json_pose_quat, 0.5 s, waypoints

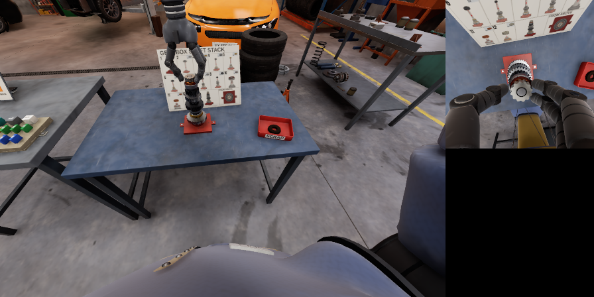R 733 89 251, -1 -3 -100, -14 -99 3, 44, tips 0 -34 176, 15 32 178, -15 33 178. Base. Camera 132 -7 524, 63 -4 -77, -6 -100 0
{"arm": {"position": [0.733, 0.089, 0.251], "rotation": [0.016, 0.997, -0.070, -0.004], "gripper": 0.044, "thumb": [0.000, -0.034, 0.176], "index": [0.015, 0.032, 0.178], "middle": [-0.015, 0.033, 0.178]}, "base": [0.000, 0.000, 0.000]}

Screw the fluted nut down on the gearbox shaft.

{"arm": {"position": [0.730, 0.088, 0.253], "rotation": [0.012, 0.914, 0.406, 0.006], "gripper": 0.038, "thumb": [0.000, -0.031, 0.176], "index": [0.015, 0.030, 0.178], "middle": [-0.015, 0.030, 0.178]}}
